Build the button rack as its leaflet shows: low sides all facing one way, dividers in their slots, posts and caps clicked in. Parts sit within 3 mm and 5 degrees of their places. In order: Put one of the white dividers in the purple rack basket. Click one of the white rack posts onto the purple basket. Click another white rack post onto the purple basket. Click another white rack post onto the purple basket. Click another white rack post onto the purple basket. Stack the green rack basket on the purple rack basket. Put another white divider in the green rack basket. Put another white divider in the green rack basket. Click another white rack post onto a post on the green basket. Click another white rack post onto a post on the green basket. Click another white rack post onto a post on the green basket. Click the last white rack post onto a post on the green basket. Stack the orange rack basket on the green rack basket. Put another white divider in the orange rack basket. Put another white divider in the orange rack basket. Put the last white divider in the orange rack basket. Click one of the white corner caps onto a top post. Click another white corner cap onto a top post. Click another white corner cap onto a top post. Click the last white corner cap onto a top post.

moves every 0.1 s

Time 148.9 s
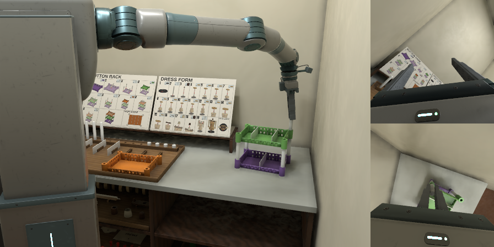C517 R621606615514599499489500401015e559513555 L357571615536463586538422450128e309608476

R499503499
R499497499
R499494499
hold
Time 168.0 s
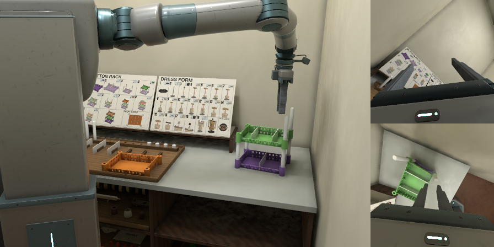C517 R599590585500600501493501400030e564494512 L357571615537463586538422450128e309608477

R438504528499489499500
R436508529500489499500e502505516
R436508529500489500500
R436508528501489500500
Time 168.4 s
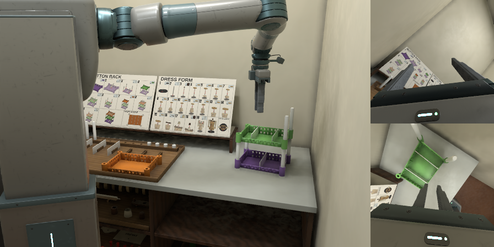C517 R576592595502600500507500400030e564494516 L357571615537463586538422450128e309608477

R436508527500489500500
R436508527501489499500
R436508528500489499500
R436508528501488499500
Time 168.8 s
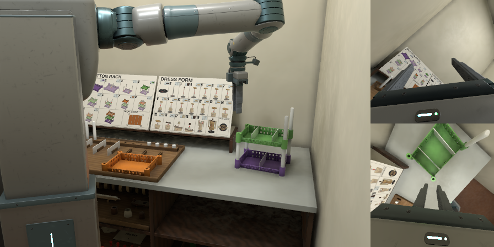C517 R555595605504600501519500402030e564497526 L357571615537463586538422450128e309608476

R436508528500488500500e498520539
R437508528501488500500
R437508528500489500500
R436507528501489499500
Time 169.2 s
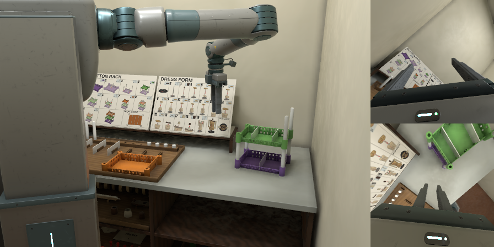C517 R534598614504600501533500405030e563504539 L357571615537463586538422450128e309609477

R436508528501489499500
R436508528501488499500
R436508528501488499500
R436508528501489499500
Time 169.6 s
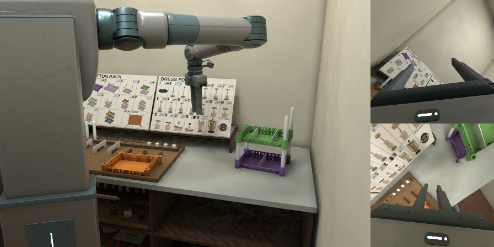C517 R513601624505600503545500411030e558511556 L357571615537463586538422450128e309609477

R436508528501489499500e474524556
R437508528501489499500e471520556
R437508529501488499500e467519556
R437507529501488499500e464520554
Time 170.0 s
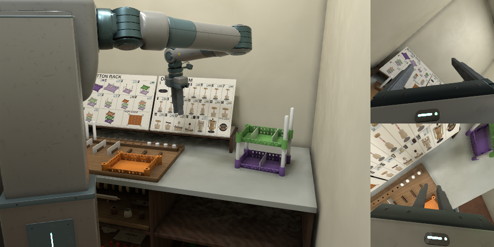C517 R492604633506600504556500417030e549519575 L357571615536463586538422450128e309609476

R436507528501488500500
R436507528501489500500
R436508528501489500500
R436508528501489499500
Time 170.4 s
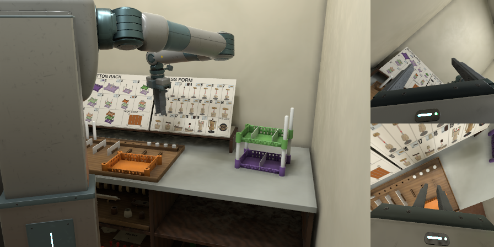C517 R473607642506600505565500424030e535526592 L357571615536463586538422450128e309608476

R436508529501489499500
R436508528502489499500
R436507528502489499500
R436507528502488499500
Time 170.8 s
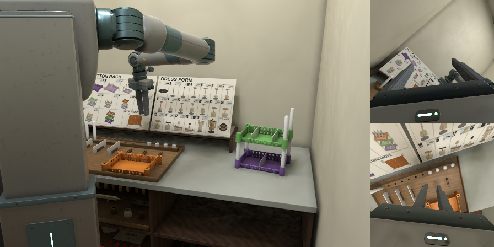C517 R449611653506600507576500435030e518531606 L357571615536463586538422450128e309608476

R436507528502488500500
R436508528502488500500
R436508528502489500500
R436508529502489499500
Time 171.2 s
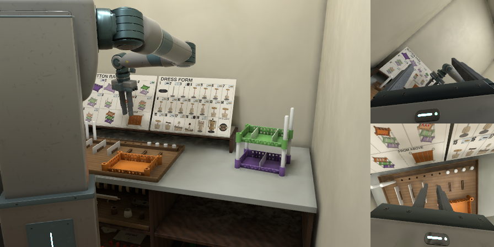C517 R428614662506599509584500445030e498535616 L357571615536463586538422450128e309608476

R437508529502489499500
R437508529502488500500
R437508528502488500500
R437508528502489500500
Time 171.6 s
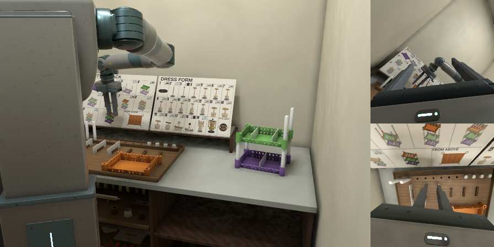C517 R407617672505599510590500457030e475537622 L357571615536463586538422450128e309608476

R441509526502490500500
R447510524502491500500
R456511520502492500500
R465511516502493500500
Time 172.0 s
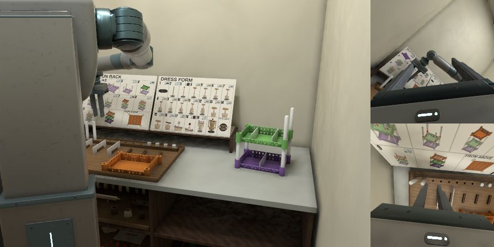C517 R388620680505599511594499467030e453538623 L357571615536463586538422450128e309608476

R476509511502495500500
R485507507
R493503504
hold
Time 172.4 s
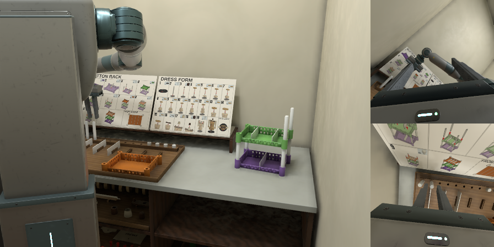C517 R381623683504599513596500471030e443538622 L357571615536463586538422450128e309608476

hold
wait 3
R502499499
hold
hold
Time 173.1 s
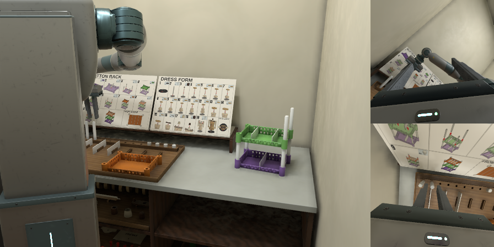C517 R381623684504599513596500471030e443538622 L357571615537463586538422450128e309608476

R502499499
R502499499500499500500
hold
hold
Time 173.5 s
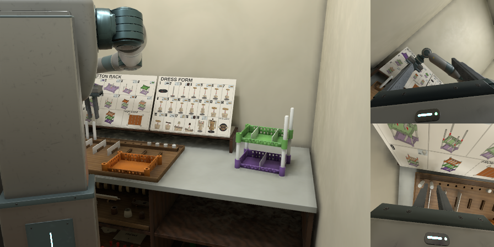C517 R381624684504599513596500472030e443538622 L357571615537463586538422450128e309608476

R501505499
R501512498
R501525498
R500534498
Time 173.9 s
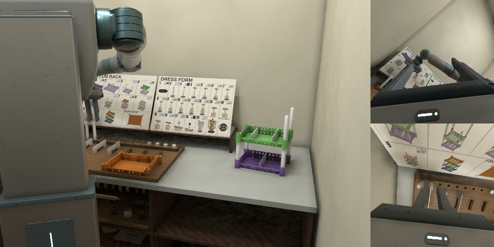C517 R381629684504599513596500472030e442540621 L357571615537463586538422450128e309608476

R500537499
R500533499
R501523499
R500513499
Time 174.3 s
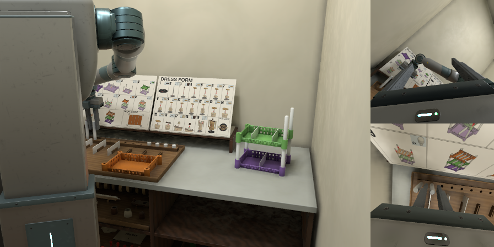C517 R381639684504599513596500472030e437546618 L357571615536463586538422450128e309608476

R501506499
hold
hold
R501499499500500500470
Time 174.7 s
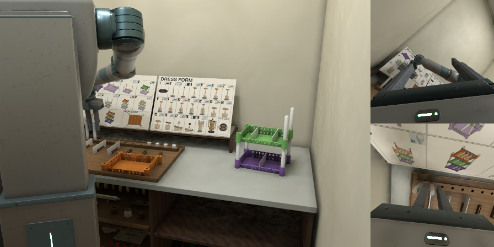C517 R381641684504599513596500472028e436547617 L357571615537463586538422450128e309608476

hold
hold
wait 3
R501490499
R501481498
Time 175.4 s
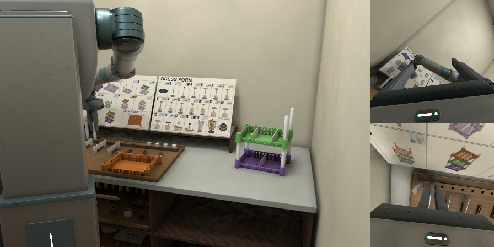C517 R381641684504599513596500472015e436547618 L357571615537463586538422450128e309608476

R501467499
R505459497
R518456495500501501500
R534459490500502500500
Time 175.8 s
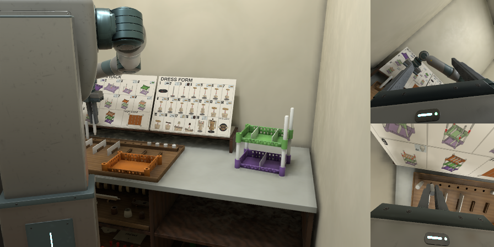C517 R383629683504599514596500472015e444541621 L357571615537463585538422450128e309608476

R551469486499503500500
R562478483499503500500
R568485482499504500500
R569487481499504500500
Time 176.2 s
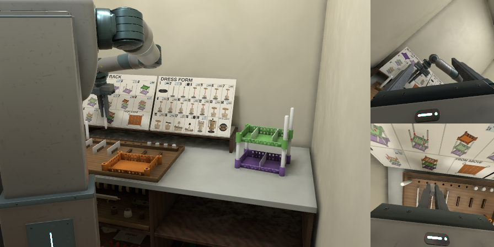C517 R398621680504599514595500469015e467536623 L357571615537463585538422450128e309608476

R569488481499504500500
R569488481499503500500
R569488482499503500500
R569488482499504500500
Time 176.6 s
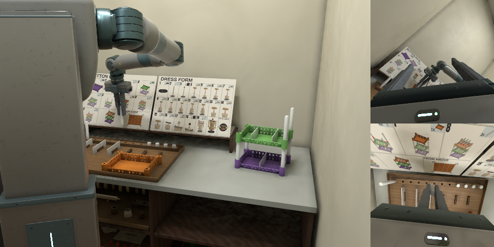C517 R424616674505599514594500465015e491534619 L357571615537463585538422450128e309608476

R568488481499504500500
R568488481499504500500
R567488481499503500500
R568488482499503500500
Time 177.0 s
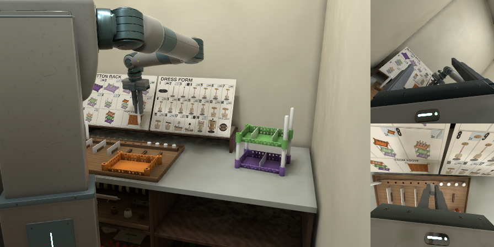C517 R446612668505599513592501461015e511530610 L357571615537463585538422450128e309608476

R567488482500504500500
R568488482500504500500
R567488481500504499500
R567488481499503499500
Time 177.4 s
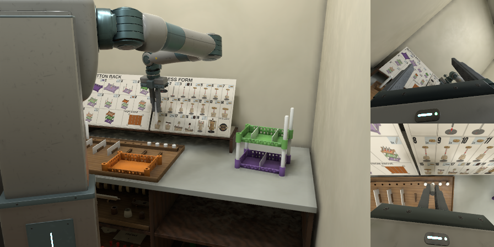C517 R469609663505599513590501457015e528526599 L357571615537463585538422450128e309608476

R567487481499503499500
R567487482499504500500
R567487482500504500500
R567487482500504500500
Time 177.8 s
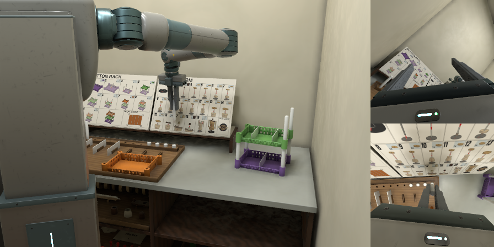C517 R492605657506599512589500454015e542521585 L357571615537463586538422450128e309608476

R567487481500503500500
R567487481500503500500
R567487482500504499500
R567488482500504499500
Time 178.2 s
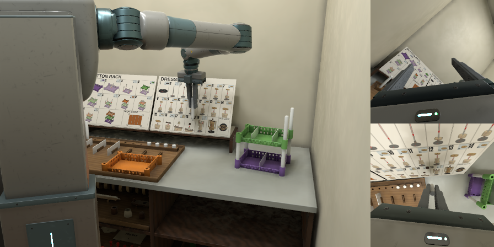C517 R515601652506599512587501450015e551516571 L357571615537463586538422450128e309608476

R567488482500504499500
R567487481500503499500
R567487482500504499500
R567487481500504500500
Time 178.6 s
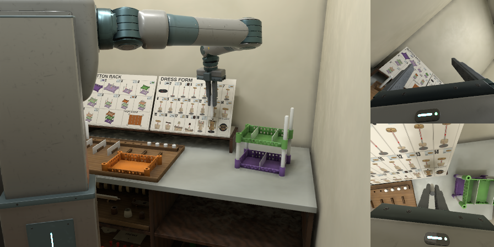C517 R535598647507599511585500447015e557511559 L357571615537463586538422450128e309608476

R567487482500504500500
R567488482
R562491483500503499500
R557496484500503499500
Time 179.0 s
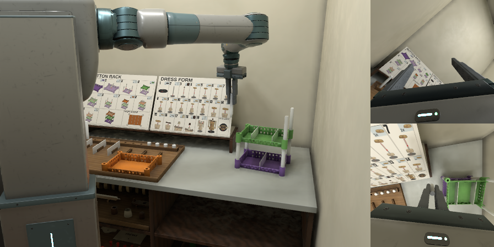C517 R557594642507599511583500444015e560508551 L357571615537463586538422450128e309608476

R548502486500503499500
R538507489
R527508492501502499500
R518506494
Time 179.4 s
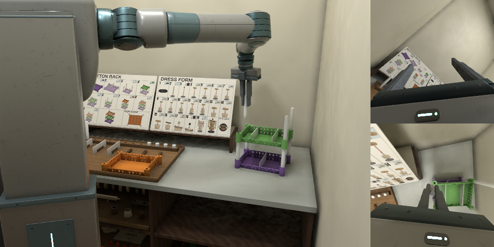C517 R574596637508599511581500441015e561507548 L357571615537463586538422450128e309608477

hold
hold
hold
hold
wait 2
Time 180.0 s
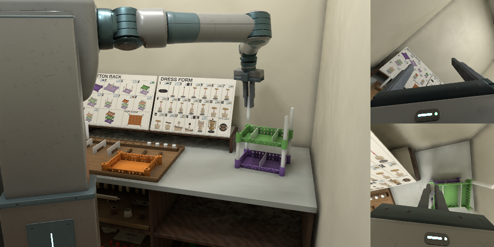C517 R577597637508599511580500441015e561507548 L357571615537463586538422450128e309608477

R498498499
R497498499
hold
hold
hold
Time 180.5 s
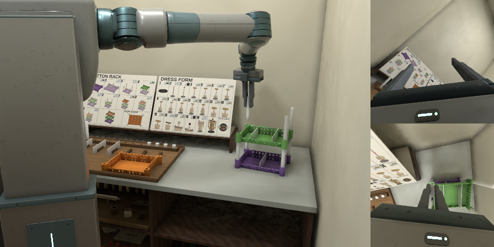C517 R576597637508599511580500441015e561507548 L357571615537463586538422450128e309608476

hold
R500505498
R501511497500500501500
R500514497
R500513498
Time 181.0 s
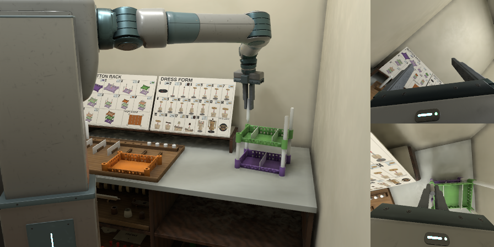C517 R576600636508599511581500441015e561507548 L357571615537463586538422450128e309608476

R499512499500500500500
R500513499
R499514498
R499513499
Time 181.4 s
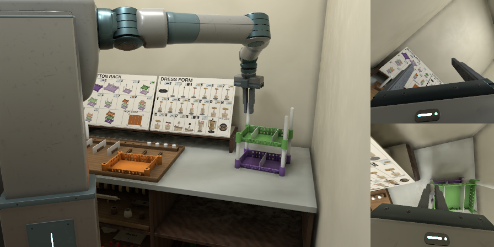C517 R576605636507599511581500441015e561508550 L357571615537463586538422450128e309608476

R499511499
R499511499
hold
R500509499
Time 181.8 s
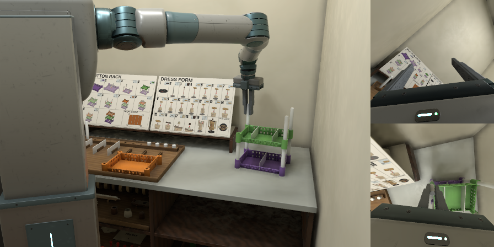C517 R576606636508599511580500441015e560509551 L357571614537463585538422450128e309608477

R500503499
R500496499
R500494499
R499493498
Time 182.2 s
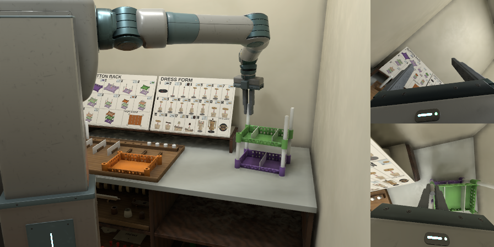C517 R577606637508599511580500441015e561509550 L357571615537463586538422450128e309609477

hold
hold
R499496498
hold
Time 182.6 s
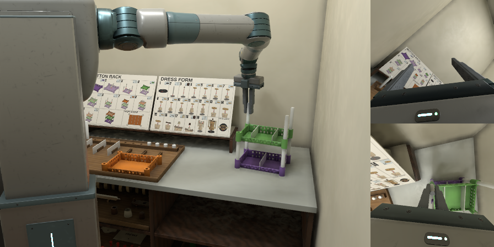C517 R576604636507599512581501441015e561508549 L357571615537463586538422450128e309608476

hold
hold
hold
hold
R499501498
